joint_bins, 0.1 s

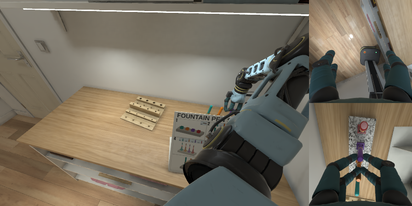R joints 13 121 -79 74 -28 53 -12, 143 -726 143, 0 0 -100, -59 80 0, 8, tips 19 -13 130, 19 12 131, -19 5 130, -19 -6 130. L joints 116 42 -101 86 -71 98 -47, 509 213 341, 0 0 -100, 0 -100 0, 112, tips 19 66 131, 19 -66 131, -19 -66 131, -19 66 131. Torso joints 726. Base. Head -46 41. Camera 111 -62 634, 52 -54 -66, -72 -70 0

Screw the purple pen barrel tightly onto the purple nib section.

125 127 129 126 131 128 141 0 128 131 126 128 124 124 128 124 124 128 132 124 128 128 128 128 128 128 128 255 128 128 128 128 128 128 128 128 128 128 128 128 128 128 128 128 128 128
